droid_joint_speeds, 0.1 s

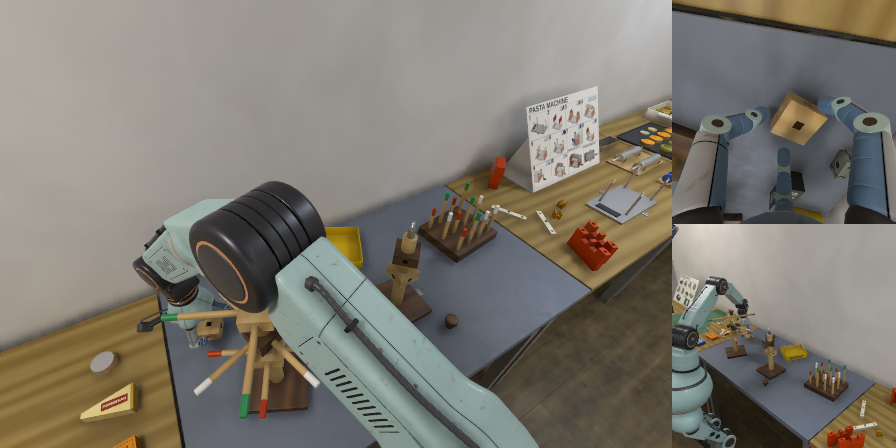R joints -26 47 78 -8 45 53, 531 258 45, 5 -2 -100, 93 -37 5, 69, tips 0 -27 147, 44 25 147, -43 25 147. Torso joints 273. Base. Head -29 42. Camera 46 170 730, 65 -35 -67, -48 -88 0

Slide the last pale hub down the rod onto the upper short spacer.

[0.00, 0.08, -0.01, -0.01, -0.07, 0.01, 0.52, 0.000, 0.000, 0.000, 0.000, 0.000, 0.000, 0.000, 0.000, 0.000, 0.000, 0.000, 0.000, 0.00, 0.00, 0.00]
